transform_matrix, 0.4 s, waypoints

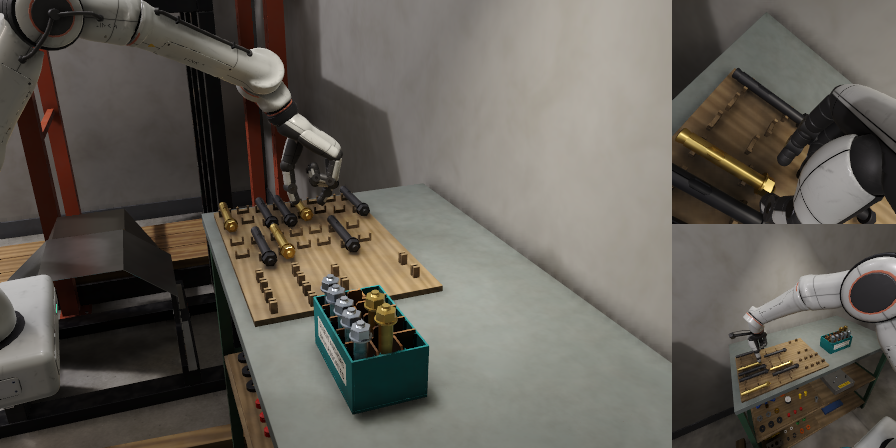R 719 215 72, -15 1 -99, 98 -9 -15, 22, tips 21 36 176, 22 97 178, 9 62 106, -14 57 94, -30 55 85. Base. Camera 284 -982 553, 35 85 -40, 92 -39 -3
matrix: 0.091 0.985 -0.149 0.719 0.996 -0.090 0.013 0.215 -0.001 -0.149 -0.989 0.072; gripper: 0.022; thumb: 0.021 0.036 0.176; index: 0.022 0.097 0.178; middle: 0.009 0.062 0.106; ring: -0.014 0.057 0.094; little: -0.030 0.055 0.085
base: 0.000 0.000 0.000

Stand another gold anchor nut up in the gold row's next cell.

matrix: 0.091 0.985 -0.149 0.719 0.996 -0.091 0.013 0.213 -0.001 -0.149 -0.989 0.068; index: 0.021 0.096 0.178; ring: -0.014 0.058 0.093; little: -0.030 0.056 0.084
